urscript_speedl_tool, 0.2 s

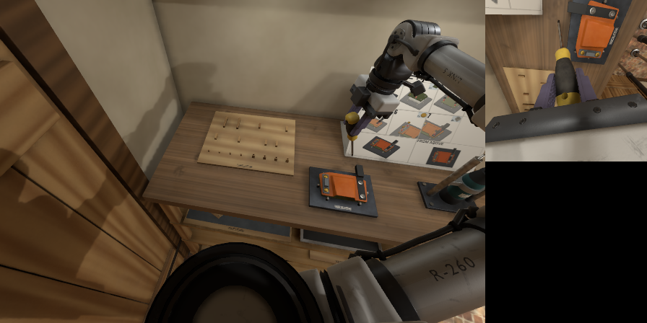R 300 417 442, -13 99 -1, 16 1 -99, 33. Base. Camera 626, 0 79 61, 100 0 0

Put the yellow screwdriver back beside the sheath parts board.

speedl(in_tool([-0.092, -0.086, 0.083, -0.01, 0.89, -1.09]), a=5)
rq_move(202)
set_base([0.000, 0.000, 0.00])
